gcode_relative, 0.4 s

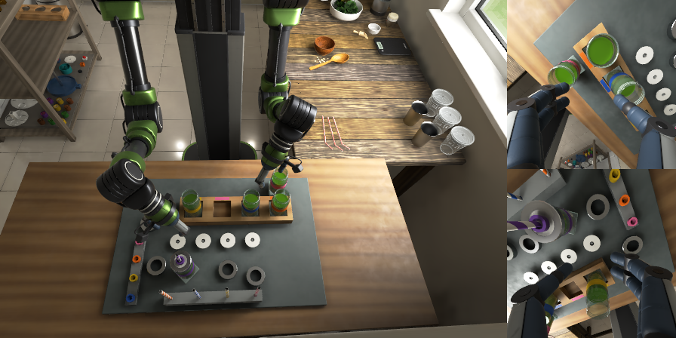R 615 -98 1014, 0 1 -100, -42 -91 -1, 55, tips 0 -36 145, 12 36 147, -12 36 146. L 461 194 1034, 1 -1 -100, 74 -67 1, 64, tips 0 41 145, 12 -40 146, -12 -40 146. Base. Camera 890 77 1808, -50 7 -86, 4 100 6

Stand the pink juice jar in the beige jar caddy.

T1 G91 G1 X0.0 Y0.0 Z0.0 A0.0 B0.0 C0.0 S54.7
T2 G91 G1 X-26.9 Y29.3 Z-14.7 A0.0 B0.0 C-1.7 S64.6
T2 M100 (thumb) 0.0 -0.6 1.0
